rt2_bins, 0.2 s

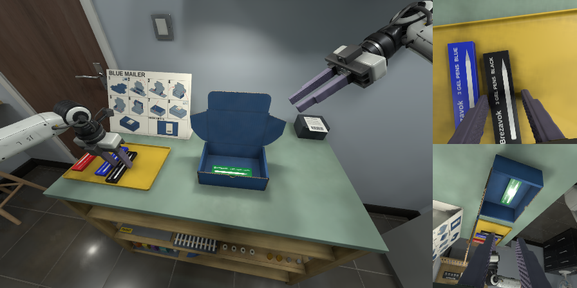R 590 -141 1112, -19 71 -67, -97 -26 0, 36. L 487 453 847, 17 1 -99, 5 -100 0, 54. Base. Head 10 42. Camera 152 14 1320, 73 13 -67, 17 -98 0

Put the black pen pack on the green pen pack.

0 128 128 128 128 128 128 183 128 128 124 128 128 128 148 128 128 128 128 128
